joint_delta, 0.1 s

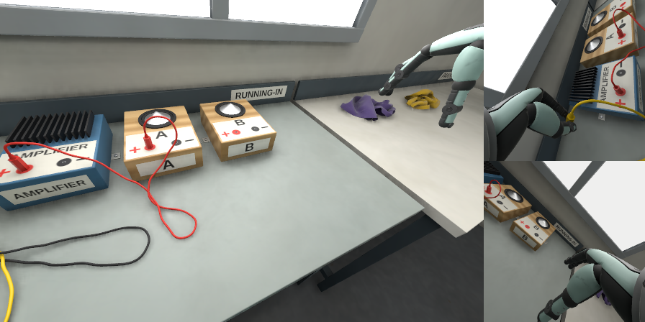R joints 22 107 48 111 144 -121 78, 430 -360 260, 0 0 -100, 100 0 0, 81, tips 13 -10 103, 18 89 104, 3 90 105. L joints 110 92 -65 82 130 -89 16, 614 387 200, 5 10 -99, -89 46 0, 2, tips 13 -29 105, 13 -50 107, 6 -38 53. Torso joints 102. Base. Head -17 25. Camera 256 -27 360, 67 -27 -69, -28 -96 10

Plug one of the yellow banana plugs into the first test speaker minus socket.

R499499499501499501499500 L541464469516519504610498t502481492i504519492m500500500 B500500500
